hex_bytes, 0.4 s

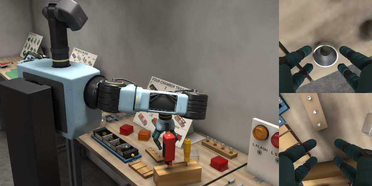R 110 701 1299, 0 100 0, 99 0 12, 30, tips 18 -23 131, 19 23 131, -19 23 131, -19 -24 131. L -361 751 1752, 0 100 0, 11 0 -99, 47, tips 19 32 131, 19 -32 131, -19 -32 131, -19 31 131. Base. Camera 1666, 0 33 94, 100 1 0

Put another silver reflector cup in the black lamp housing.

800800800800800800B9D8008008008008008008008008008008008007FF7F9838800800800D228007C58018008348018008348018007CC801800800800
